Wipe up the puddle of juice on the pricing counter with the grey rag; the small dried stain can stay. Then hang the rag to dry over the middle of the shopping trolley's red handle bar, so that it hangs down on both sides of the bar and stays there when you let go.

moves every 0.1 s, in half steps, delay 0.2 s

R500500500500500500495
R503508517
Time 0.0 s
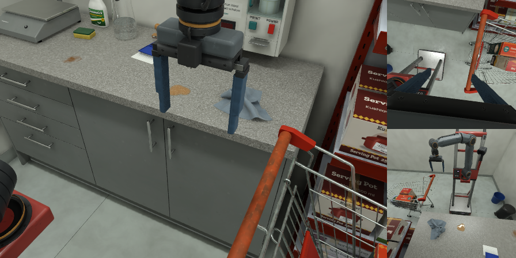C540 R502592371499600500590501456128e397523357

R509520541503500500488
R517534569504500498500
R521542587505500496492
R523546598507500498500
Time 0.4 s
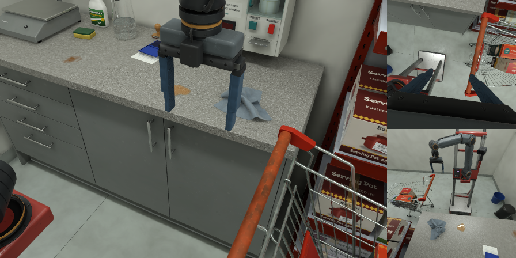C540 R503594377499600501590501456116e399523357

R523548601508500496492
R525550602508500496500
R522548602508500496493
R526548600508500496500
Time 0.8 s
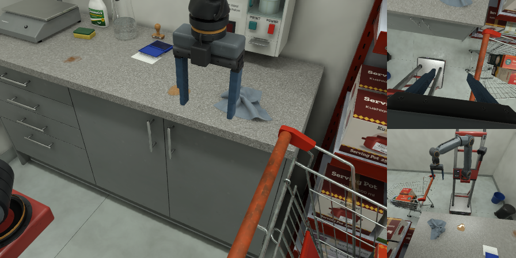C540 R508604397502600505590501456100e405524360

R523548601508500496492
R525550602508500496500
R525548602508500496493
R525548602508500496500
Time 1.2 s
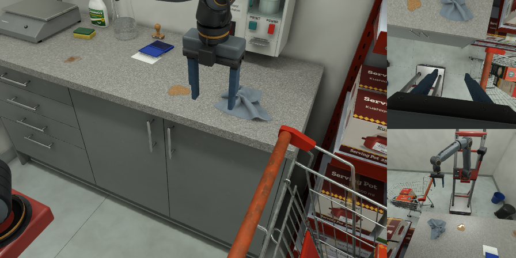C540 R512615418504600509590500456085e414526367

R525548602508500496492
R525548602508500496500
R526548600508500496492
R526548600508500496500
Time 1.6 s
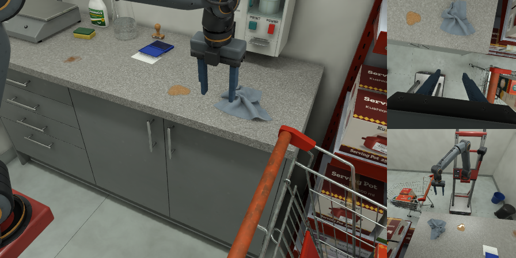C540 R517625440506599513590500456070e423531375

R525548602508500496492
R525548602508500496500
R525548602508500496490
R525550598508500496500
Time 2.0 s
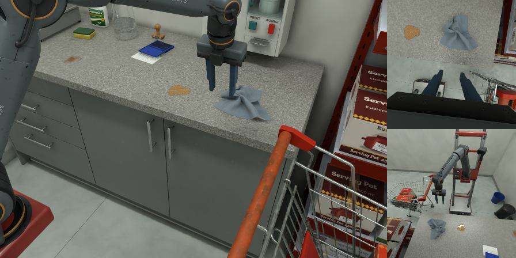C540 R522635461508598517590500456054e433537386

R523554594509500494500
R520558584508500496500
R519560576
R518564567
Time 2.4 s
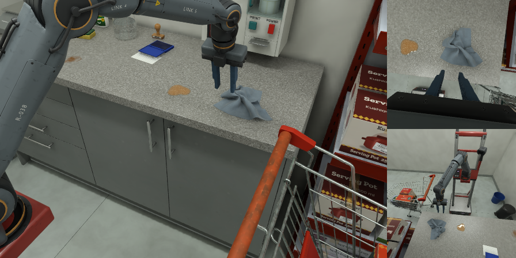C540 R527646481511597522590500456044e441547398

R515568561
R514566549
R509560541
R507538525
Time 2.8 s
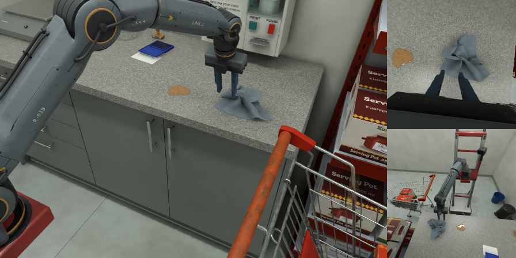C540 R530660495511597522590500456044e448558409

R505516511
hold
R500500500
hold
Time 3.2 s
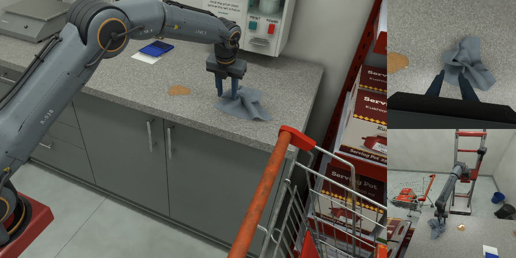C540 R531667499511597523590500456044e451565414

R498512499
R495532496
R494542495
R495536496
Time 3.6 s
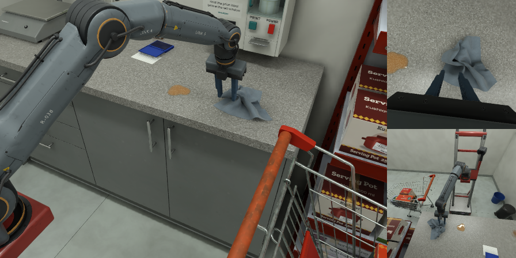C540 R531669499511597523590500456044e451565413

R497528498
R500526500
R500518500
R500508500501500498460
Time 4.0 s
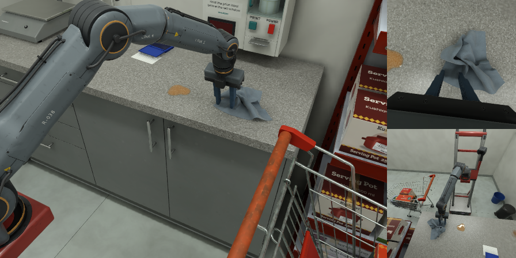C540 R530676498511597523590500456044e451566414

R500508500500500500490
R500508500500500500490
R500508500498500499490
R500508500498500499491
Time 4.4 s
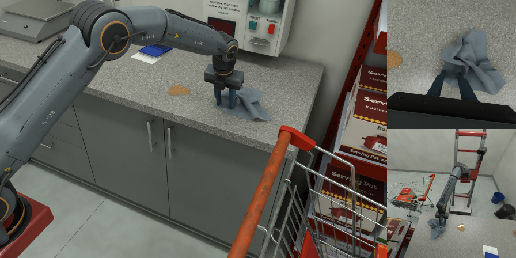C540 R530677498511597524590501456029e452567414

R500508500500500500491
R498508499500500500490
R501508498498500499494
hold
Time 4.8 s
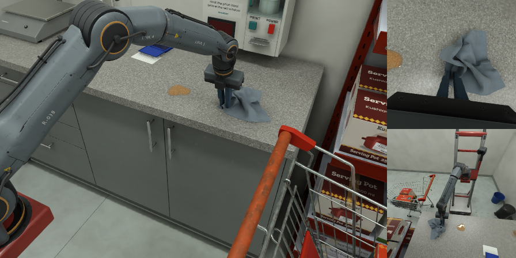C540 R530677498511596524590500456008e452567414

hold
R500508500500500500500
R500508500500500500495
hold
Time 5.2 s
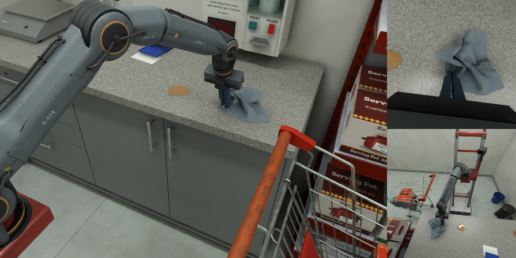C540 R530677498512597523590500456004e451567415

hold
hold
hold
R480498510
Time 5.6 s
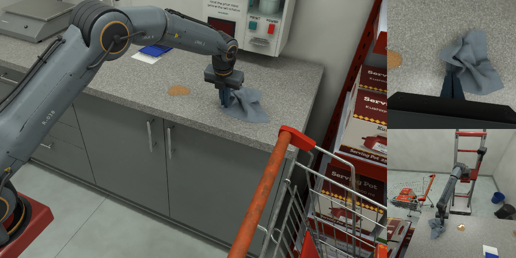C540 R530677498512597523590500456002e451567414

R459488522
R439482532
R430486538
R421494544
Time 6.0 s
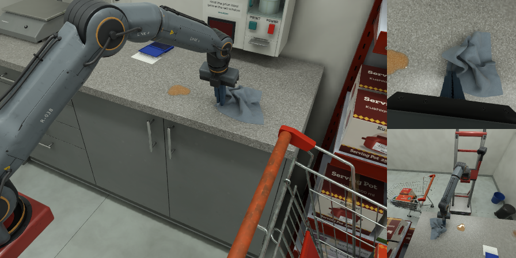C540 R524676501512597523590500456002e449565415

R420502546
R427510539
R439514532
R444514529
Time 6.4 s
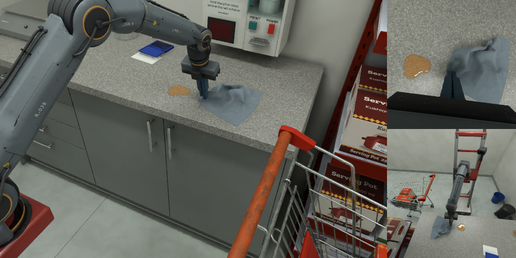C540 R508675510512597523590499456002e441561418

R444508529
R443504528
R441504526
R442504529
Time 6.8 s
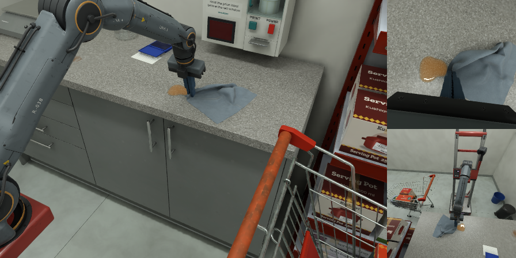C540 R496677516512597523590499456002e436560422

R442504529
R442504529
R440504528
R440504528
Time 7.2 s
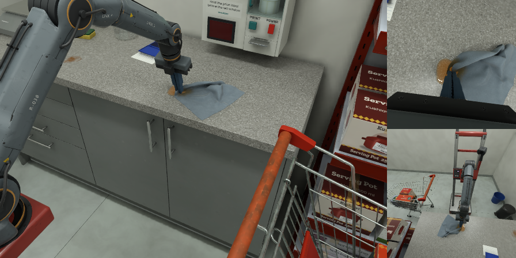C540 R484677522512597523590499456002e430559424

R440504528
R442504529
R442504529
R442504529
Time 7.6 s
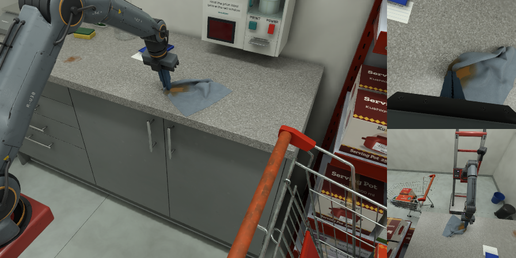C540 R472677528512597523590499456002e424559427

R439504530
R440504528
R442504529
R442504529
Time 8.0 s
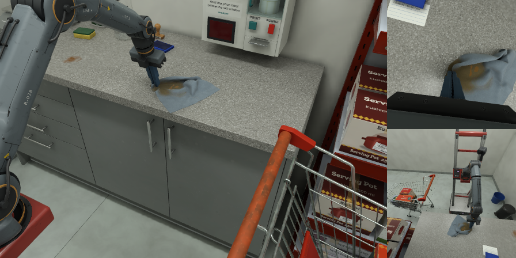C540 R460677534512597523590499456002e419559430

R442504529
R440504528
R442504529
R446504527
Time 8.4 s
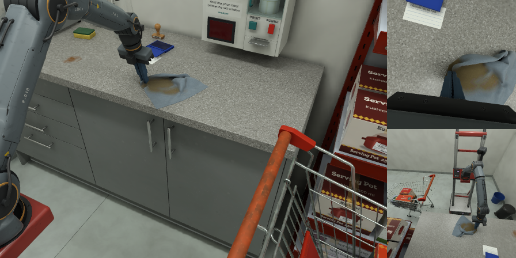C540 R448677540512597523590499456002e413560432

R454504523
R471504513
hold
R499504502
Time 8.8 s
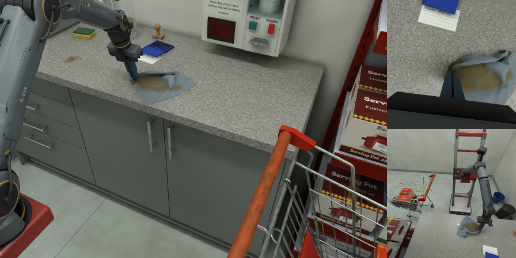C540 R437677545512597523590499456002e408562435

hold
R503504502
R518504513
R535504520
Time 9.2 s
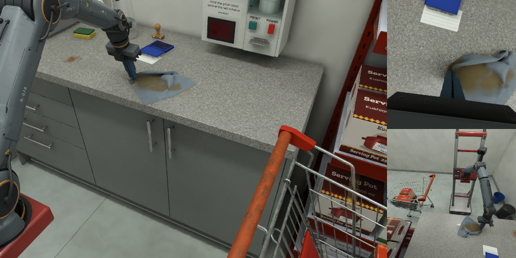C540 R437677545512597523590499456002e407562436

R550504506
R558504488502500501500
R563504474
R563504471
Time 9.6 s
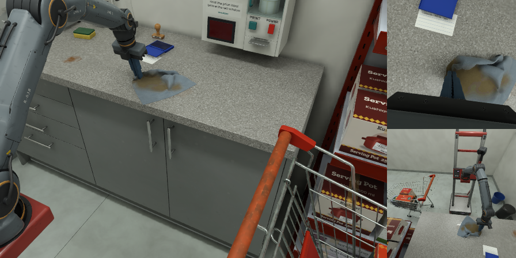C540 R443677547511597523590500456002e410565437

R562504469
R562504469
R562504469
R561504470
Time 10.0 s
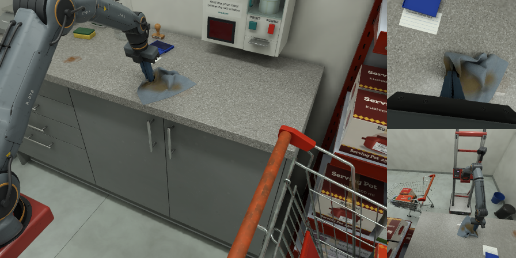C540 R456677542511597524590501456002e416563434

R561504470
R562504469
R562504469
R562504469
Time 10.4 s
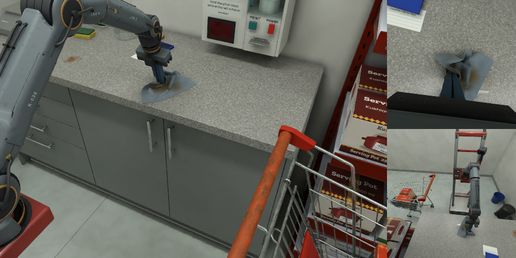C540 R468677536511597524590501456002e422563431

R561504470
R562504469
R564504470
R562504469
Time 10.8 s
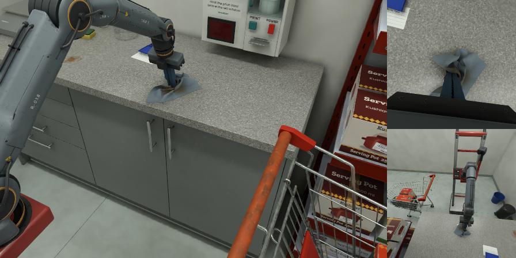C540 R480677530511597524590501456002e427562429

R562504469498500499500
R562504469
R561504470
R562504469
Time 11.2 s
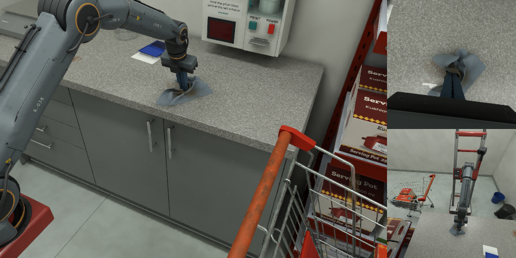C540 R492677524511597523590501456002e433563426

R562504469
R562504469
R561504470
R561504470
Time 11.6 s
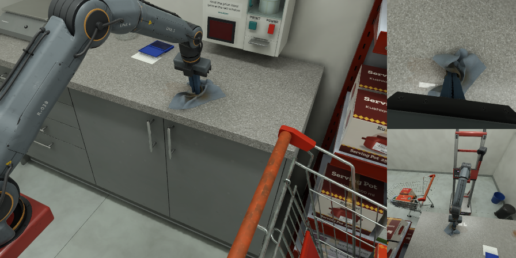C540 R504677518511597523590501456002e439565424

R562504469
R561502468
R559492466
R552476466
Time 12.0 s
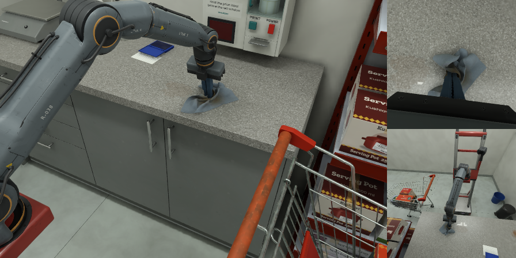C540 R516677512511597523590501456002e445567421

R539442464
R523414462
R514398461
R510398463
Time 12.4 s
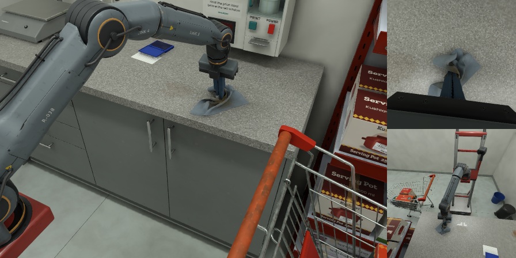C540 R526669505511597524590500456002e449566417

R508398461
R505400459
R500402456
R495404449
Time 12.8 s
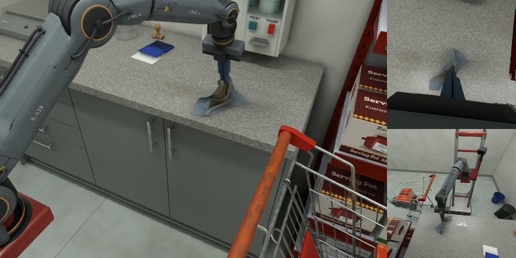C540 R528647497511597524590500456002e445557409

R490406443494500501500
R483410438490500503500
R478416435489500505500
R473420428491500506500
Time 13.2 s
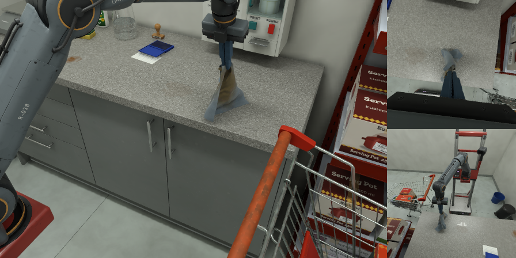C540 R526627486511597522590500456002e440548401

R469424428490500507500
R465426425488500506500
R465426425488500506500
R465428425489500505500
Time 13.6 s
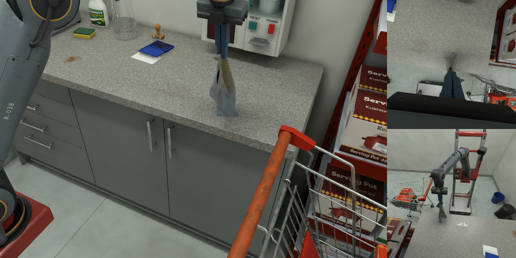C540 R521610471507599516590500456002e435541393

R470442439491500506500
R476458455492500504500
R489480477
R496492492
